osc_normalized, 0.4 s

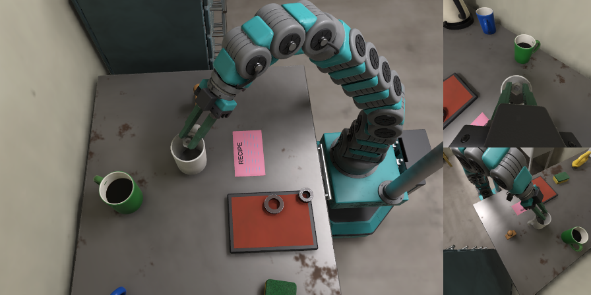R 609 152 1008, 56 41 -72, 59 -80 0, 23. Camera 525 500 1727, 1 -41 -91, -100 4 -3

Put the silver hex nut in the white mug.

[0.032, 0.028, -0.130, 0.000, 0.000, 0.000, 0.65]
